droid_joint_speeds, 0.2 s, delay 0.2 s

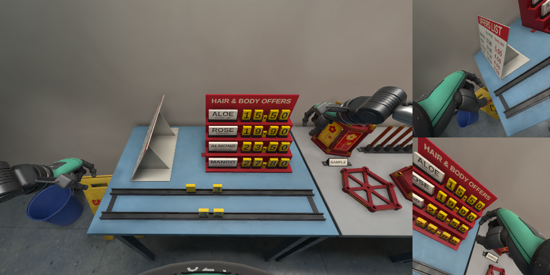R joints 69 81 -80 112 55 -48 44, 495 -354 275, 8 0 -100, 100 -2 8, 5, tips 13 39 124, 21 81 125, 5 36 72, -10 40 66, -22 39 59. L joints 58 102 -91 128 39 -33 55, 346 378 186, 0 0 -100, -100 0 0, 5, tips 15 -39 124, 21 -82 125, 6 -37 72, -10 -40 66, -22 -39 60. Torso joints 427. Base. Head 0 46. Camera 82 0 668, 69 0 -72, 0 -100 0

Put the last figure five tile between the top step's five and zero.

[0.00, 0.06, 0.02, 0.06, 0.03, -0.03, -0.01, 0.95, 0.000, 0.000, 0.000, 0.000, 0.000, 0.000, 0.000, 0.000, 0.000, 0.000, 0.000, 0.000, 0.000, 0.000, 0.000, 0.00, 0.00, 0.00, 0.00, 0.00, 0.00, 0.00, 0.95, 0.000, 0.000, 0.000, 0.000, 0.000, 0.000, 0.000, 0.000, 0.000, 0.000, 0.000, 0.000, 0.000, 0.000, 0.000, 0.000, 0.000, 0.000, 0.00, 0.00, 0.00]
